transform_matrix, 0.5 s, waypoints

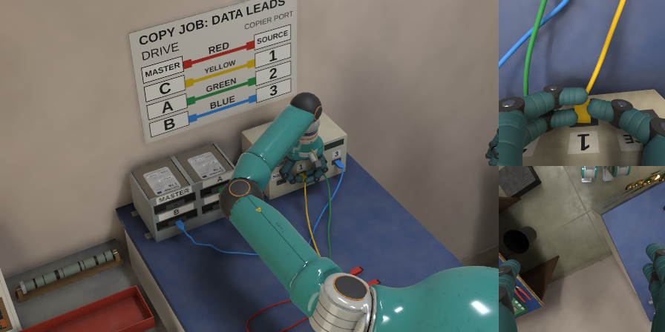R 333 -164 324, 0 0 -100, 0 100 0, 126, tips 0 -75 146, 12 74 147, -12 74 147. L 627 249 39, 8 -1 -100, -25 97 -3, 3, tips 0 13 129, 12 -3 130, -12 -11 130. Base. Camera -852 406 1290, 78 -1 -63, -4 -100 -4
right matrix: -1.000 0.002 0.002 0.333 0.002 1.000 0.003 -0.164 -0.002 0.003 -1.000 0.324; gripper: 0.126; thumb: 0.000 -0.075 0.146; index: 0.012 0.074 0.147; middle: -0.012 0.074 0.147
left matrix: -0.965 -0.250 0.085 0.627 -0.251 0.968 -0.005 0.249 -0.081 -0.026 -0.996 0.039; gripper: 0.003; thumb: 0.000 0.013 0.129; index: 0.012 -0.003 0.130; middle: -0.012 -0.011 0.130
base: 0.000 0.000 0.000

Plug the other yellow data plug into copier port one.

right matrix: -1.000 0.002 0.000 0.334 0.002 1.000 0.002 -0.163 0.000 0.002 -1.000 0.324
left matrix: -0.964 -0.250 0.086 0.625 -0.251 0.968 -0.005 0.245 -0.082 -0.026 -0.996 0.037; gripper: 0.028; thumb: 0.000 0.022 0.130; index: 0.012 -0.022 0.130; middle: -0.012 -0.021 0.131
